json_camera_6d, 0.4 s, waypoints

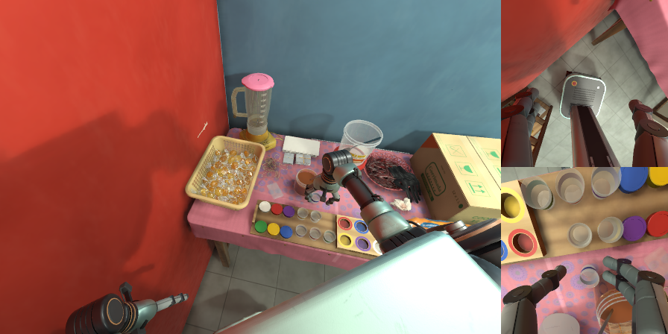R 271 129 886, 0 62 79, -94 -26 21, 53, tips 0 -35 145, 12 35 146, -12 34 146. L -249 403 615, 15 51 85, 83 -53 17, 126, tips 0 75 145, 12 -74 147, -12 -74 147. Base. Camera 863, 0 -62 -79
{"right": {"position": [0.271, 0.129, 0.886], "rotation": [-0.334, 0.742, -0.581, -0.943, -0.260, 0.209], "gripper": 0.053, "thumb": [0.000, -0.035, 0.145], "index": [0.012, 0.035, 0.146], "middle": [-0.012, 0.034, 0.146]}, "left": {"position": [-0.249, 0.403, 0.615], "rotation": [-0.530, -0.682, 0.504, 0.834, -0.525, 0.167], "gripper": 0.126, "thumb": [0.000, 0.075, 0.145], "index": [0.012, -0.074, 0.147], "middle": [-0.012, -0.074, 0.147]}, "base": [0.000, 0.000, 0.000]}

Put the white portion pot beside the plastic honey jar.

{"right": {"position": [0.266, 0.152, 0.869], "rotation": [-0.829, 0.440, -0.345, -0.559, -0.651, 0.514], "gripper": 0.053, "thumb": [0.000, -0.035, 0.145], "index": [0.012, 0.034, 0.146], "middle": [-0.012, 0.035, 0.146]}, "left": {"position": [-0.249, 0.403, 0.615], "rotation": [-0.530, -0.682, 0.503, 0.834, -0.525, 0.167], "gripper": 0.126, "thumb": [0.000, 0.075, 0.145], "index": [0.012, -0.074, 0.147], "middle": [-0.012, -0.074, 0.147]}, "base": [0.000, 0.000, 0.000]}
